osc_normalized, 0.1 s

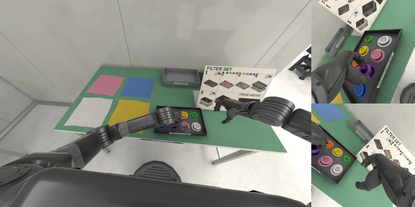R 381 -298 171, 0 1 -100, 98 18 1, 58, tips 15 10 125, 24 83 126, 6 83 126, -10 40 66, -21 39 59. L 377 -77 55, 0 0 -100, -85 53 0, 35, tips 15 -21 124, 24 -71 125, 6 -71 125, -10 -43 55, -22 -42 51. Base. Head 6 52. Camera 67 5 633, 61 7 -79, 10 -99 0

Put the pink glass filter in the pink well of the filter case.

[0.000, 0.000, 0.000, 0.000, 0.000, 0.000, -0.22, 0.000, 0.000, 0.000, 0.000, 0.000, 0.000, 0.000, 0.000, 0.000, 0.000, 0.000, 0.000, 0.000, 0.000, 0.000, 0.002, -0.001, -0.014, 0.000, 0.000, 0.000, 0.58, 0.000, 0.000, 0.000, 0.000, 0.000, 0.000, 0.000, 0.000, 0.000, 0.000, 0.000, 0.000, 0.000, 0.000, 0.000, 0.000, 0.000, 0.000, 0.000, 0.000]
